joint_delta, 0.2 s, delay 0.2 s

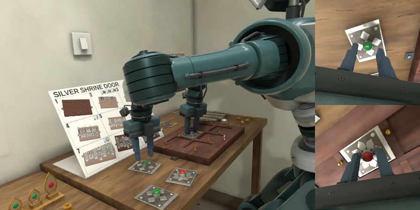R joints 86 13 -104 107 -108 82 -63, 383 0 40, 16 -6 -98, -34 -94 0, 33. L joints 80 69 -95 116 -100 78 -151, 387 306 46, 0 -1 -100, -33 -95 1, 38. Torso joints 347. Base. Camera -88 834 359, 60 -77 -21, -80 -60 -5

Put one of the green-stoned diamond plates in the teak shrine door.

R520509518511523514494505 L470490488484473467503462 B500500500
